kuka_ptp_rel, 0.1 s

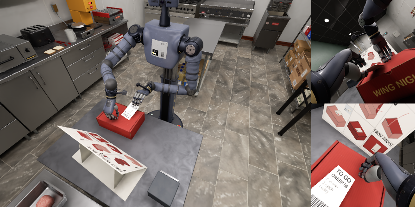R joints 54 24 -61 89 42 -78 52, 579 -58 101, -21 12 -97, 98 9 -20, 3, tips 15 38 124, 21 56 126, 4 55 125, -13 57 122, -28 58 109. L joints 1 11 -62 107 -88 -68 84, 446 -1 132, 86 7 -50, -50 -4 -87, 17, tips 14 -30 124, 21 -62 125, 4 -63 125, -13 -62 121, -27 -64 109. Torso joints 822. Base. Camera 995 477 845, -62 -35 -70, -50 87 0

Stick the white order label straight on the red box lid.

R: PTP_REL {A1 0.00, A2 -0.03, A3 -0.01, A4 -0.06, A5 -0.01, A6 0.03, A7 -0.02}
R: GRIP(11.8)
R: SET_ring({ring_x 0.4, ring_y -0.9, ring_z -0.2})
L: PTP_REL {A1 -0.65, A2 3.42, A3 1.32, A4 2.76, A5 1.31, A6 0.65, A7 0.51}
L: GRIP(17.9)
